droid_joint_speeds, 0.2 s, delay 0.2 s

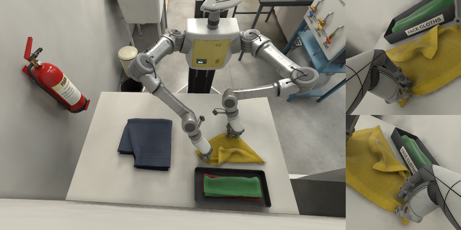R joints 104 45 -117 100 66 -21 57, 715 -43 18, 2 2 -100, 75 66 3, 15, tips 16 33 134, 25 65 136, 6 65 135, -11 66 131. L joints 88 49 -92 125 54 -95 129, 609 118 19, 2 1 -100, -86 -51 -2, 0, tips 16 -38 135, 27 -53 135, 7 -55 136, -11 -51 132. Torso joints 554. Base. Camera 984 -165 919, -48 -6 -87, -5 100 -4

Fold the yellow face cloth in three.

[0.01, -0.04, -0.01, -0.04, 0.05, 0.01, -0.03, 0.98, 0.002, 0.011, 0.000, 0.000, -0.018, 0.000, 0.000, -0.017, 0.000, 0.000, -0.016, 0.000, 0.00, 0.00, 0.00, 0.00, 0.00, 0.00, 0.00, 1.00, 0.000, 0.000, 0.000, 0.000, 0.000, 0.000, 0.000, 0.000, 0.000, 0.000, 0.000, 0.000, 0.000, 0.000, 0.000, 0.00]
